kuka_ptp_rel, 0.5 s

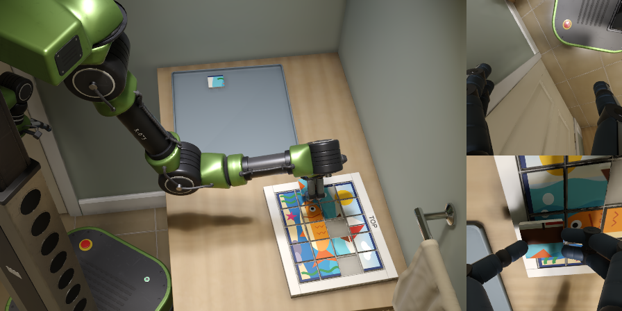R joints 59 15 88 42 -106 92, 379 -585 859, 0 1 -100, -77 -64 -1, 38, tips 0 -28 129, 12 27 131, -12 27 131. L joints 4 -44 124 0 -108 -1, 156 225 764, 21 1 -98, -98 -5 -21, 126, tips 0 75 145, 12 -74 147, -12 -74 147. Torso joints 649. Base. Camera -559 -908 2253, 53 31 -79, 51 -86 0

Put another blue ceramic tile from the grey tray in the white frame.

R: PTP_REL {A1 7.15, A2 10.27, A3 -19.09, A4 -2.63, A5 1.60, A6 -12.18}
R: GRIP(22.9)
L: PTP_REL {A1 0.28, A2 0.03, A3 -0.03, A4 -0.10, A5 0.00, A6 -0.30}
